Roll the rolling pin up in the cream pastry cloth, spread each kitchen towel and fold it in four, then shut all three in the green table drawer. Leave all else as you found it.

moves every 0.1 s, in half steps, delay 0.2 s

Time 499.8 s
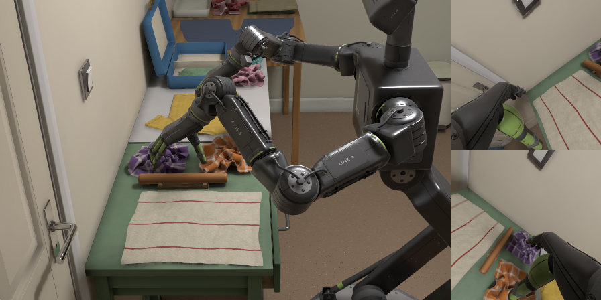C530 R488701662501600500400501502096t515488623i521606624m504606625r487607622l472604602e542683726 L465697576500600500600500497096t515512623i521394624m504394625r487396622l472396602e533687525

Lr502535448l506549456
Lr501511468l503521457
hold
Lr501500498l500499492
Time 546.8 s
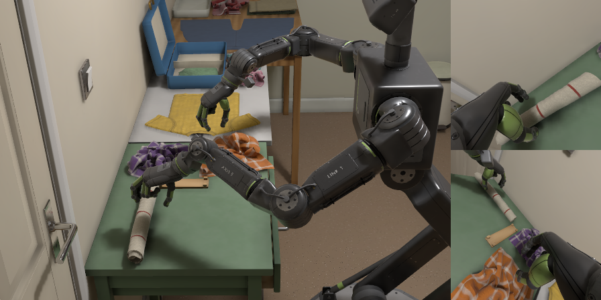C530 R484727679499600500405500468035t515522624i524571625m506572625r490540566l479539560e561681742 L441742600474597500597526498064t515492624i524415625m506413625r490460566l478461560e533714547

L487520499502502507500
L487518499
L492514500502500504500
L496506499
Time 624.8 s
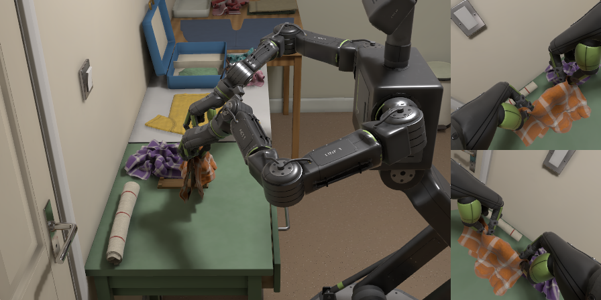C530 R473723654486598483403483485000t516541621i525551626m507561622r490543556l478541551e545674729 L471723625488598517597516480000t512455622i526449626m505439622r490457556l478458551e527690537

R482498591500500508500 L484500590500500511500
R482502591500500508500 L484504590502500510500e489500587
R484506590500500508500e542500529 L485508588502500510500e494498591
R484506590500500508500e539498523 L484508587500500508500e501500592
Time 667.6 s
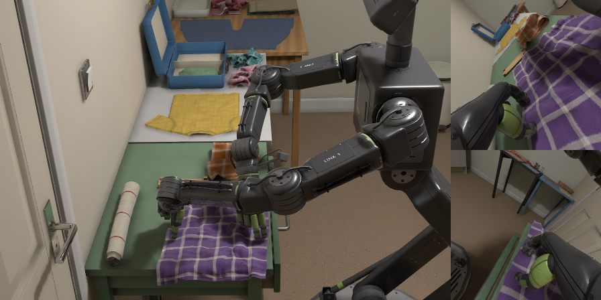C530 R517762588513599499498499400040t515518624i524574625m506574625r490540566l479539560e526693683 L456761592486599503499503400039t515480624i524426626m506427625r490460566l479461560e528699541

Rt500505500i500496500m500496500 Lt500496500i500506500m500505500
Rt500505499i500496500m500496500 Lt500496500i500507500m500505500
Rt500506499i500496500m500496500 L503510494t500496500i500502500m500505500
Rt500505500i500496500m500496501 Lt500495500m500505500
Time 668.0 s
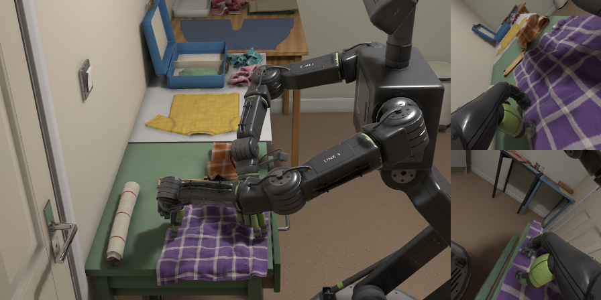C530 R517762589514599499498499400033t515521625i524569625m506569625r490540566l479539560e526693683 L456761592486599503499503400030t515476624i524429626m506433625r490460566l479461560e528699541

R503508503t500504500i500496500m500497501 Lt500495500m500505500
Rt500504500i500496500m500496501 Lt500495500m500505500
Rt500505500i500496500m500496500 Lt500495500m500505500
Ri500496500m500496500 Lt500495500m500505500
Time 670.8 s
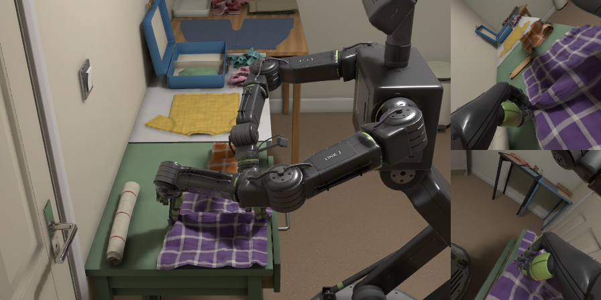C530 R517751589514599500498500400000t516535625i524550625m508550625r490541557l478541551e525686685 L456750591486599502499502400000t518456624i523438624m507449627r490458556l478458551e528694537

L504498501
hold
L503498503
L503498503
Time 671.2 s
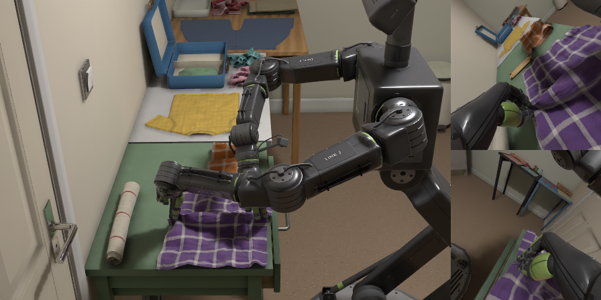C530 R517751589514599500498500400000t516535625i527548625m506550625r490543556l478542551e525686685 L457750591486599502499502400000t518456624i523438624m507449627r490457556l478458551e528694537

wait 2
R504490501 L501490501
R504478501 L501478501
R501462501e497474503 L503462500
R501446501 L503448500
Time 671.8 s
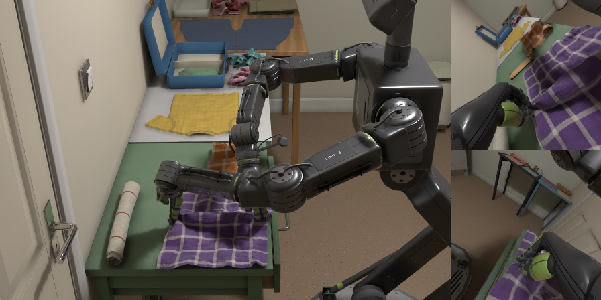C530 R517749589514599500498500400000t516535625i527548625m506550625r490543556l478542551e525686685 L456749591486599502499502400000t518456624i523438624m507449627r490457556l478458551e528694537

R501430496 L503432494
R503420489 L500422489e494456492
R501414479 L498416479
R498416470500498500500e496458472 L496416469500498500500e496476496
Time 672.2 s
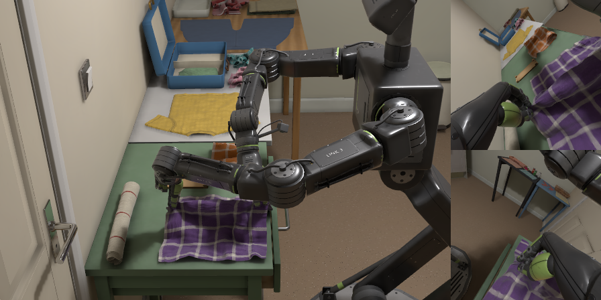C530 R516737588514599499498500400000t516535625i527548625m506550625r490543556l478542551e524679686 L456737590486599502499502400000t518456624i523438624m507449627r490457556l478458551e528689535

R496422460e498460459 L496422458e500466492
R495432451e499468449 L493434449t498489496i500501500m498511495e503458491
R493446446500498500500e500480439 L492446445500498500500t498490496
R493466452e501490443 L493466449m499510495
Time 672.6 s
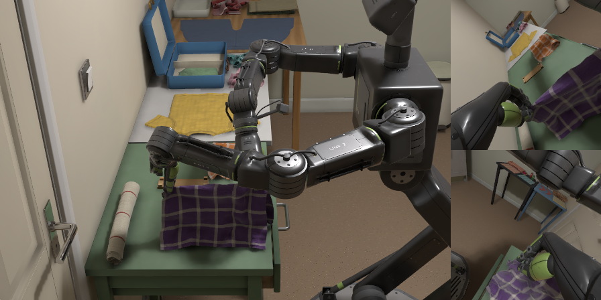C530 R515720580514599500499500400000t516535625i527548625m506550625r490543556l478542551e523670680 L455720582486599502500502400000t518456624i523438624m507449627r490457556l478458551e528681532

R495486468 L493486463
R495506487 L495506487t497492497
R498526517 L498526517
R498540542 L500538541
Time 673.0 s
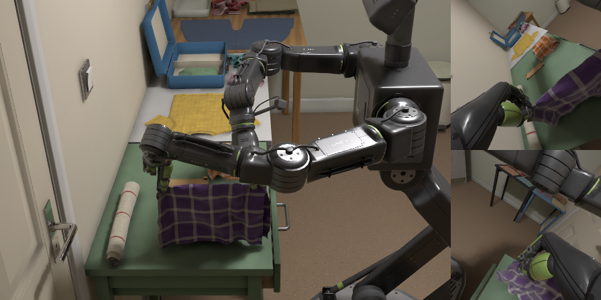C530 R514714571514599500500500400000t516535625i527548625m506550625r490543556l478542551e524667669 L453714572486599502501502400000t520454623i523438624m507450627r490457556l478458551e528675530

R502550562 L503548561
R505554571e500532564 L503552572499498501500
R505556573e506526569 L503556575
R505558573 L505558573
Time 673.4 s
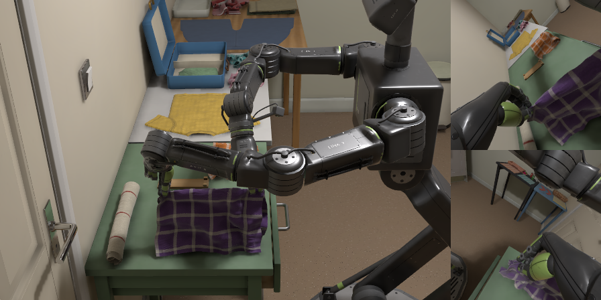C530 R513724580514599500500500400000t516535625i527548625m506550625r490543556l478542551e523672676 L452724582486599502501502400000t520454623i523438624m507450627r490457556l478458551e527680534

R505560573 L506560572
R503560572 L505560571
R503562572 L503560572e490524554
R503562572 L505558571
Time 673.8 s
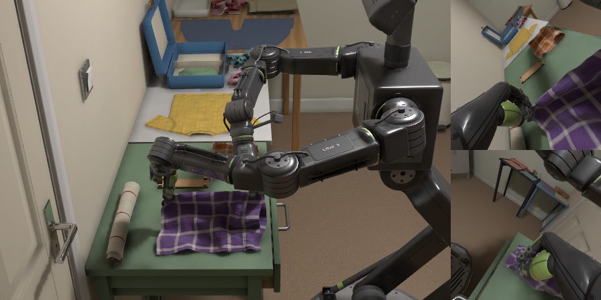C530 R514737596514599500500500400000t516535625i527548625m506550625r490543556l478542551e525678691 L453737598486599501502501400000t520454623i523438624m507450627r490457556l478458551e525687541

R503560569e522530552 L504558568
R504556565e522526546 L504556565
R504548554 L504546554
R504538542 L504536542
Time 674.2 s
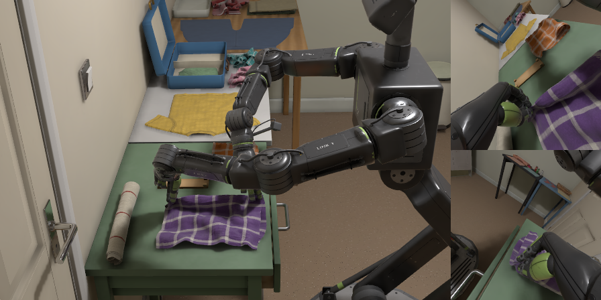C530 R514751611514599499500499400000t515535625i527548625m506550625r490543556l478542551e529686704 L453751613486599501502501400000t520454623i523438624m507450627r490457556l478458551e523692553

R502524530 L504524528
R502516518 L503516517
L503506506
hold
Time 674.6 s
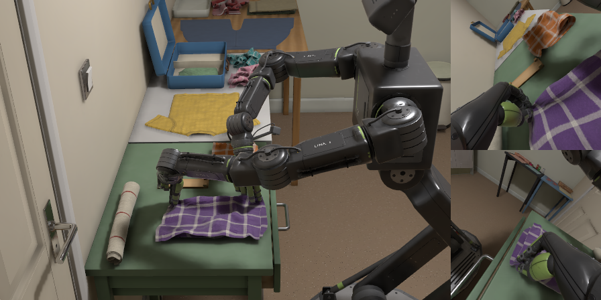C530 R514758620514599499500499400000t515535625i527548625m506550625r490543556l478542551e534690711 L453758622486599501502501400000t520454623i523438624m507450627r490457556l478458551e523696564

R500498500 Lt497490496m498510495
Lt497488495i500503499m498511494
Lt497486494i500504499m499512493
Lt497490495i500504499m501508495
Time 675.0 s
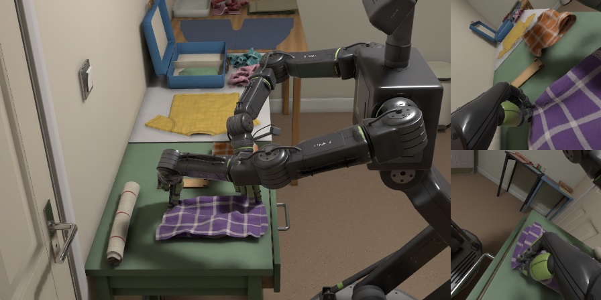C530 R514759621514599500500500400000t514536625i526546624m506550625r490543556l478542551e534691711 L453759622486599501502502400000t520453623i523438624m505452627r490457556l478458551e523697565

Lt496495498i500502499m501504497
hold
hold
Rt504520493i496497499m500497498r500500501l500500501 Lt495503501i500498501m501497500r500500501l500500501
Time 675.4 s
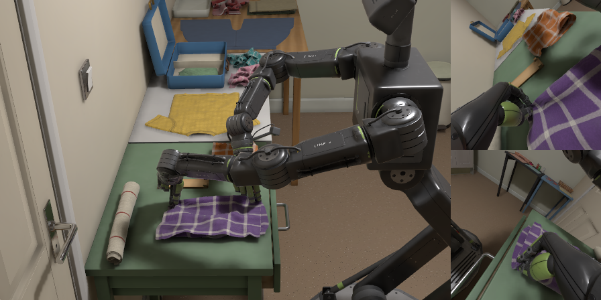C530 R514759621514599500500500400000t513536625i526546624m506550625r490543556l478542551e534691711 L453759622486599501502502400000t521451622i524436625m506454625r490457556l478458551e524697565

Rt502494500i500517504m501519503r500499502l500499503 Lt494525504i500485502m502476503r500500503l500500503
Rt502470500i500541502m501536502r500496506l501498507 Lt494545503i500474501m501460502r500502508l501502506
Rt502461500i500541501m500538501r500498505l501499504 Lt495545502i500475500m500460501r500502505l500502504
Rt500471499i499528497m499526498r500499504 Lt499529498i500485499m499475498r500501503l500501502
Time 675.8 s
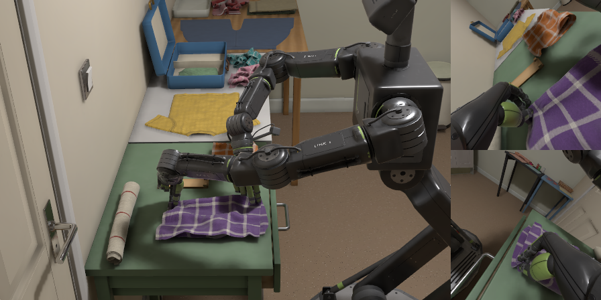C530 R514759621514599500500500400008t514535625i525555627m507561627r490542558l478541553e534691711 L453759622486599501502502400015t518463625i524426626m507440627r490458558l478459553e524697565

Ri498513497r500500502l500500502 Lt500512498m499488498r500500502l500500502
Rm500504499r500500502
Rr500500502 Lr500500502
R501498501r500500502l500500501 L503496503r500500502l500500501
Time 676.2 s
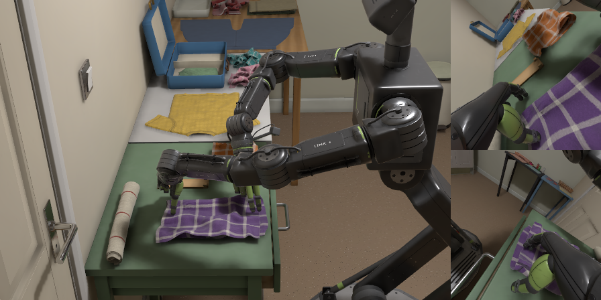C530 R514759621514599500500500400079t515500625i524593626m506594626r490540563l478540557e534691711 L453759622486599501502502400079t515500624i524406626m506406625r490459564l478460558e524697565

R502498504r500500502 L503496506
R503498511 L504496510
R505498515l501499501 L503498514l501501501
R503496517 L505496518
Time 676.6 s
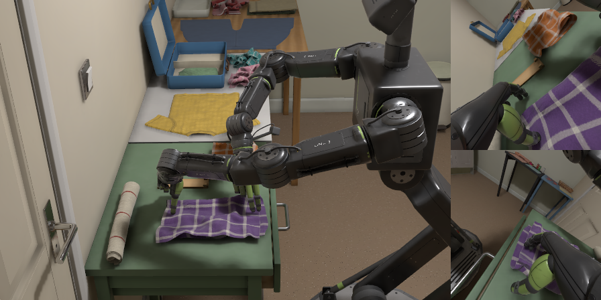C530 R514759621514599500500500400080t515499624i523594625m506594625r490540565l478540559e534691712 L453759623486599501502502400080t515500624i524406626m506405625r490459566l478460559e523697566

R502492518 L505490518
R502482516 L503480514
R502470510 L503470511
R502464507500502500500e502478510 L504464501501498499500
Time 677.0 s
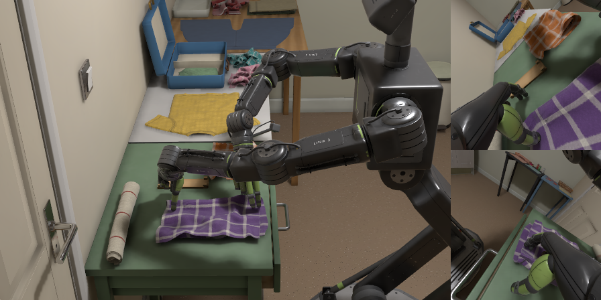C530 R514758626514599499500499400080t515499624i523594625m506594625r490540566l479539560e536691715 L453758627486599501502501400080t515500624i524406626m506405625r490459566l479461560e523696569

R499464507500508500500e502476510 L505464489501492499500
R495470511500516500500e508476518 L508470472503484497500
R490480516500524500500e513484524 L510478457504476496500
R488486519500532500500e516484526 L513484449506470494500
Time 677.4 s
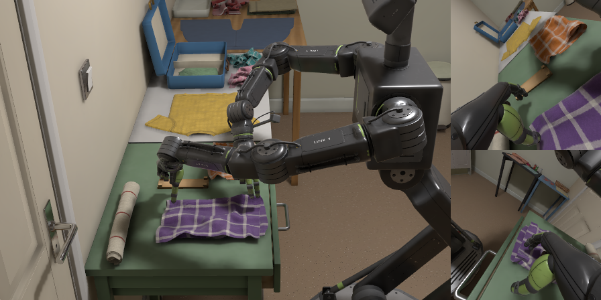C530 R514751628514599499496499400080t515499624i523594625m506594625r490540566l479539560e537686718 L454751627487599501506502400080t515500624i524406626m506405625r490459566l479461560e523694566

R488488522499536499500 L514488444506468494500e511490419
R486488520499536499500 L514490444507466493500
R485490522500536500500 L514490444507464493500
R481492517499536501500 L519492449506466494500
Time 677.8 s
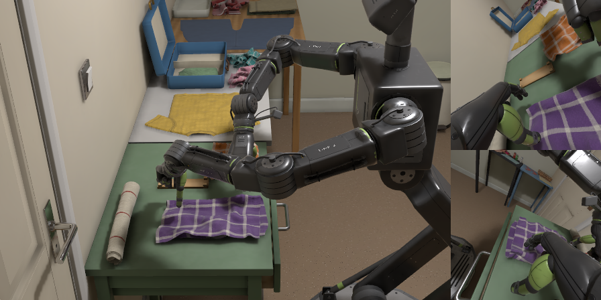C530 R511748632514599495471499404080t515499624i523594625m506594625r490540566l479539560e540682723 L456748615491600502528505404080t515500624i524406626m506405625r490459566l479461560e524692548

R476494510497536500500 L524494454506466494500
R472496506499536499500 L529496458507466493500
R468496502500538500500 L530496462507464493500
R466496501500538500500 L533498465505464491500
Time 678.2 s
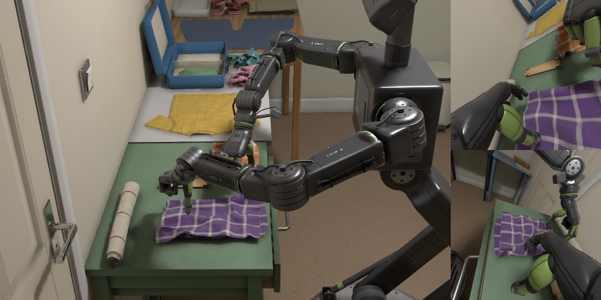C530 R505747635512599490447498415080t515499624i523594625m506594625r490540566l479539560e543680727 L460747605494600505553507415080t515500624i524406626m506405625r490459566l479461560e529690532

R466498501500536500500e491502489 L535498467505466491500e523482458
R466500498500536500500e488504486 L535498469507466493500
R466498492499538499500 L533498474506466494500
R468498484499538499500 L534500482505466491500
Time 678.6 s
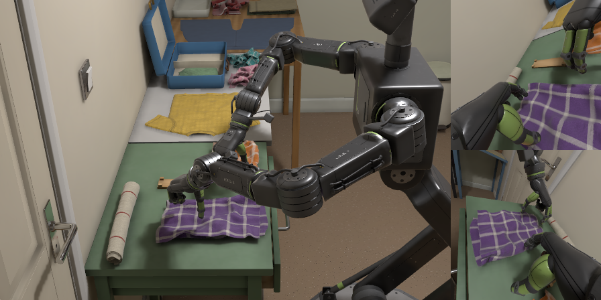C530 R497747635509599487426498433080t515499624i523594625m506594625r490540566l479539560e542680726 L467747597498600509573507432080t515500624i524406626m506405625r490459566l479461560e535687521

R468498478500536500500 L532498489505464491500
R468498472499536501500 L532498495505464491500
R468498472499538501500 L531498496506466494500
R471502472497536500500 L528502496506468494500
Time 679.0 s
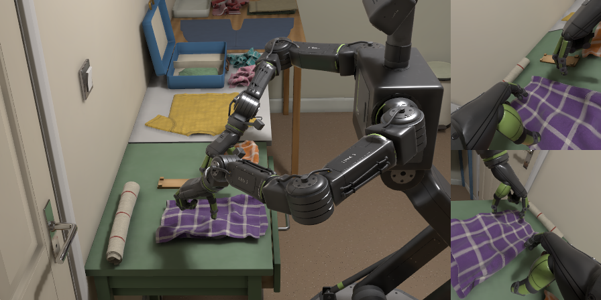C530 R490747631506599485410498456080t515499624i523594625m506594625r490540566l479539560e538683721 L474747594501599513589505454080t515500624i524406626m506405625r490459566l479461560e539687515

R474508475499532499500 L528506496506470494500e507510496
R481520482500522500500 L521520498503478494500e503510500
R490534490500514500500 L514534500501486496500e502518504
R496536496 L508536500e500520506
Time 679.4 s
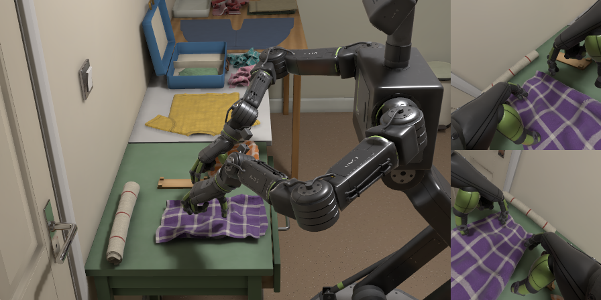C530 R483748625502598483402498480080t515499624i523594625m506594625r490540566l479539560e533688712 L480748593501599517597503476080t515500624i524406626m506405625r490459566l479461560e542689513

R500526500 L504526501500498500500e501512501
R503514500 L501514501
L501504501
hold
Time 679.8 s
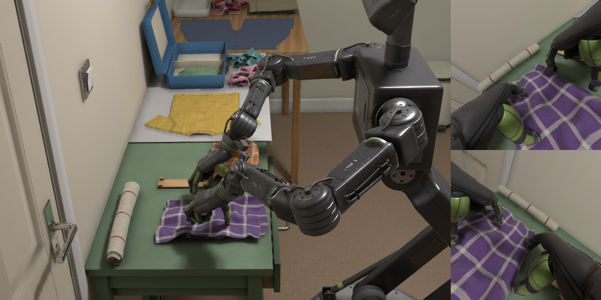C530 R482755624501598483401499484080t515499624i523594625m506594625r490540566l479539560e533692708 L481756593502598518598501480080t515500624i524406626m506405625r490459566l479461560e542692513

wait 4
L501496501
hold
hold
hold
R498502496 L497502500
R493508487 L491508497
R493516487 L494514497
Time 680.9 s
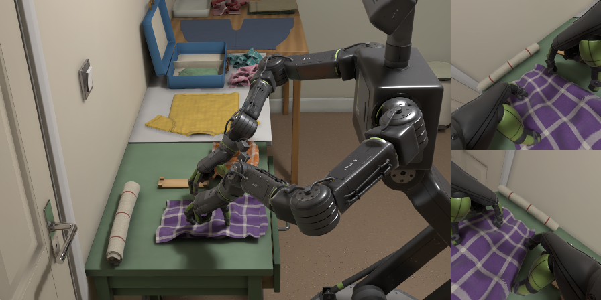C530 R482756624501598483401498484080t515499624i523594625m506594625r490540566l479539560e533693708 L481756593502598517598501480080t515500624i524406626m506405625r490459566l479461560e542693513

R497520494 L499518499
R501518499 L501518501
R503516500 L502516504
R503512500 L503512503
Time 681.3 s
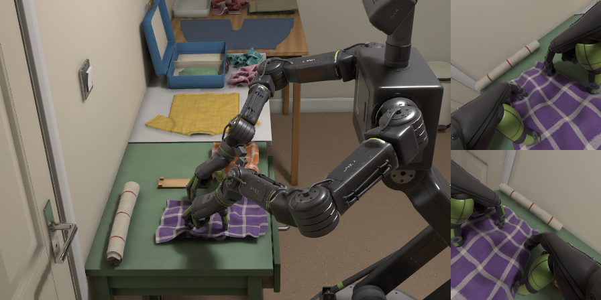C530 R480760622501598483401499484080t515499624i523594625m506594625r490540566l479539560e532695705 L480760592502598517598501480080t515501624i524406626m506405625r490459566l479461560e542694514

R501508501 L503512503
R501508501 L504510501m501500501
hold
Rt500501500 L503508500
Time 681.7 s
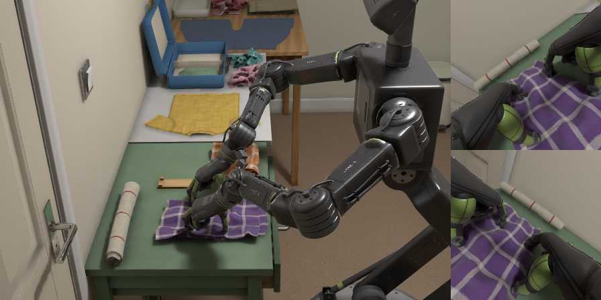C530 R480762622501598482401498484081t515499624i523594625m507594625r490540566l479539560e532697704 L479761593501598518598502480081t515501624i524406626m506406625r490459566l479461560e542695515

hold
Lt500499501
Rm499501501
Rt500502500
hold
Rt500504500i500497500m500498500 Lt500497500i500501500m500502500
Rt500507500i500495500m500495500 Lt500483501i499508501m500509500r500500498l500499498
Ri500495500 Lt501466498i499516500m500517498r500500497l500500497
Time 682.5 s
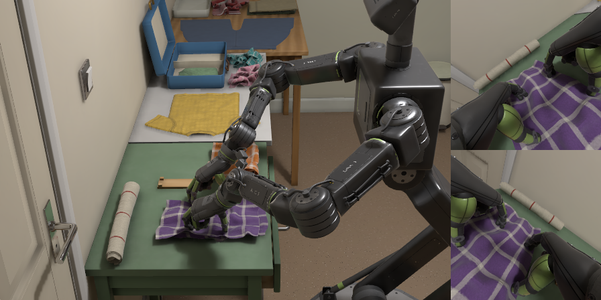C530 R480762621500598482401497484080t515499624i523594625m506593625r490540566l479539560e532697704 L479761592501598518598502480080t515501625i524406626m506406625r490459566l479461560e542695515

Rt500507500i500495500m500495500 Lt503453493i499522499m499523497l501500497
Rt500507500i500495500m500495500 Lt503457489i499520497m499520496r500500497l501500497
Ri500495500m500495500 Lt503466485i499524494m499524494r500500497
R504506501t499507501i500495500m500495501 Lt502480490i499521494m500521495r500500497l500500498
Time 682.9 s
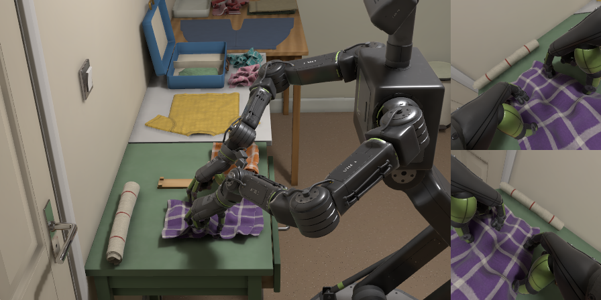C530 R480762622500598482401498484071t515504624i523588625m506591625r490540566l479539560e532697704 L480761593502598517598501480036t517474624i523422626m506423623r490460563l479461557e542695515

Ri500495500m499495501 Li499517495m500516496r500500497l500500498
Rt499506500i500495500m499495501 Lt500487494i498517495m499515496l500499498
R503508503t500504500i500495500m499495500 Lt500484492i498518494m499516495r500499497l500499498
Rt500504500i500495500m500495500 Lt501483491i498519493m499517494
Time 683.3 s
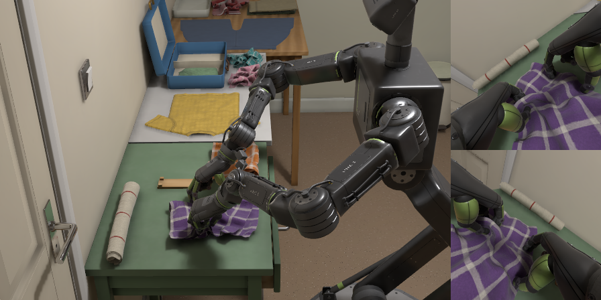C530 R480762621501598482401498484061t515509625i523582625m507587625r490540566l479539560e532697704 L479761593502598518598502480000t519451616i523437624m507439622r491460560l479461554e542696515

Rt500504500i500495500m500495500 L504506498t501481490i497520493m499518493r499499498l500499499
Ri500495500m500495500 Lt501480489i496521492m499518492r499499499l500499499
Rt499504500i500495500m499500500 Lt501479488m499518491
Rt499505500i500495500 Lt501478488i498522491r500499499l500499499
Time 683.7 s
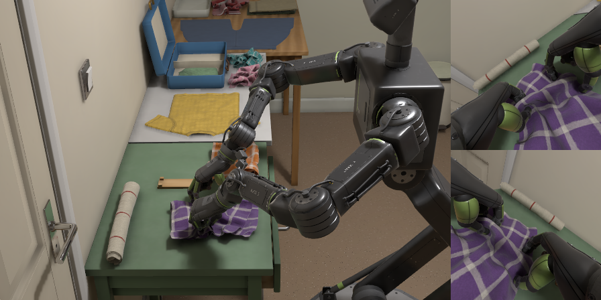C530 R480762621501598482401498484053t516511624i523575625m507583625r490540566l479539560e532697704 L479761593501598518598502480000t519451618i524438625m506442623r490459557l479459552e542696515

Ri500495500 Lt500477487m495518491r500499499
Rt500505500i500495500 Li498522491
Rt500505500i500495500 Lt500476487
Rt499505500i500495500 Li496523490m496519490
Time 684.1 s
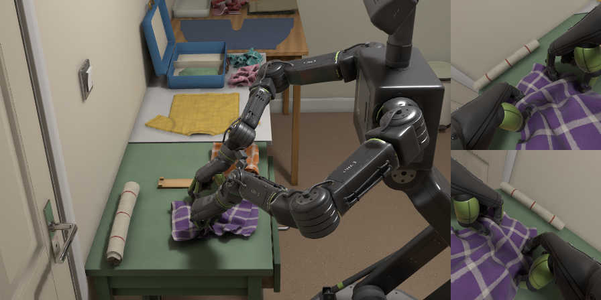C530 R480762621501598482401498484047t515514625i523569625m506583624r490540566l479539560e532697704 L479761593501598518598502480000t521452618i522439625m509443624r490458556l478458551e542696515

Rt499505500i500495500 Lt499475486
Rt499505500i500495500
Rt499506500i500495500
Ri500494500 Lt500475485
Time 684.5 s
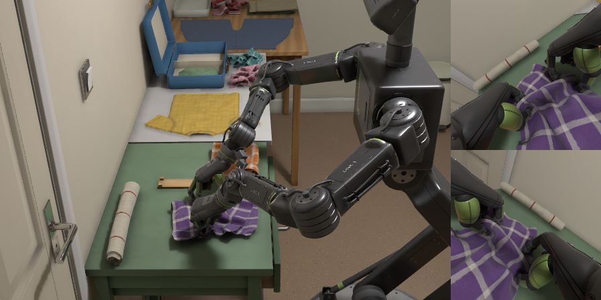C530 R480762621501598482401498484042t516516625i523563626m506583624r490540566l479539560e532697704 L479761593501598518598502480000t521452619i523439626m507444624r490457556l478458551e542696515

Rt499506500i500494500
Rt499507500i500493500 Lm498518490
Ri500493500
Rt499507500i500492499
